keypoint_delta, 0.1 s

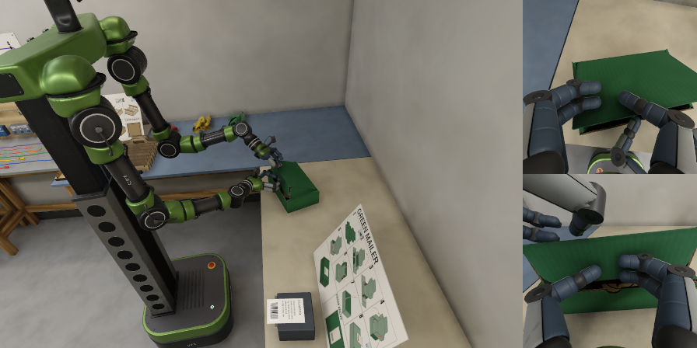R -5 888 1034, 93 17 33, 33 0 -94, 22, tips 0 -20 129, 12 19 131, -12 19 131. L 13 849 1100, 70 71 5, 8 0 -100, 21, tips 0 20 130, 12 -19 131, -12 -18 131. Base. Camera 992, -6 63 77, 100 10 0

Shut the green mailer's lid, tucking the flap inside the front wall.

R500505500501499496498499504t500500500i500500500m500500500 L495510499501500496500500505t500500500i500500500m500498500 B500500500
